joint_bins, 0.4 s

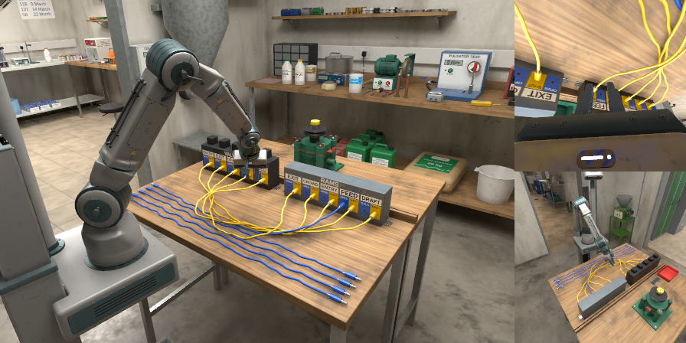R joints 38 29 37 117 17 21 -67, 574 14 129, 35 34 -87, -69 72 0, 22. Torso joints 492. Base. Camera -186 -860 664, 61 68 -41, 73 -68 -4

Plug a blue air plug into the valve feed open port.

114 127 149 140 122 132 117 52 128 128 128 128
